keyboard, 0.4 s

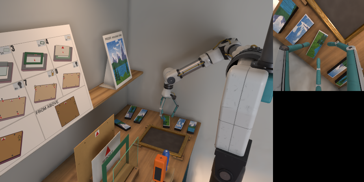R 222 714 1223, 0 100 0, -99 0 15, 74, tips 0 -43 200, 38 22 200, -38 22 200. Base. Camera 775, 1 40 91, 100 -3 0

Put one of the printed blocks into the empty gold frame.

> f41 w1
